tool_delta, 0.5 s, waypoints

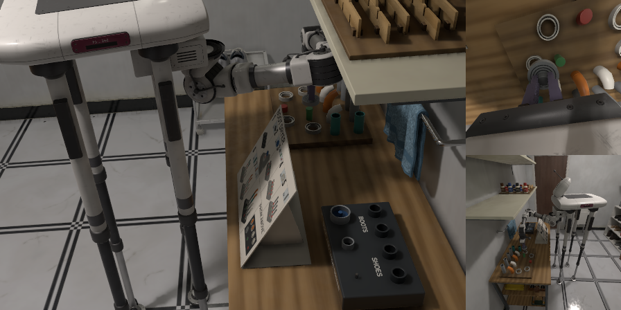R 216 934 1652, 0 100 1, -3 -1 100, 18. Base. Camera 1091, -4 58 81, 100 7 0

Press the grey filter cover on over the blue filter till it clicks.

R486297502501500500482
